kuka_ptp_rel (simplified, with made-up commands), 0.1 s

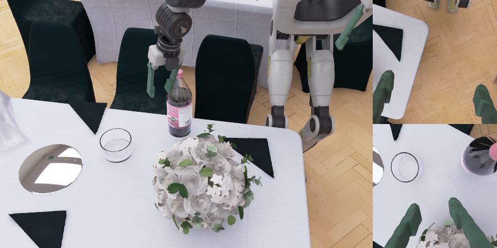R joints 8 125 6 112 -66 14 96, 440 -606 315, -4 -19 -98, -50 86 -15, 45. L joints 165 0 -98 101 -73 41 -166, 433 -28 478, 0 0 -100, 0 100 0, 124. Torso joints 387. Camera 1294 -520 1049, -69 0 -72, -1 100 0

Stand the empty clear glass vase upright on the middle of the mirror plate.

R: PTP_REL {A1 -0.56, A2 -0.49, A3 -1.79, A4 0.49, A5 1.11, A6 -3.44, A7 -5.44}
R: GRIP(44.5)
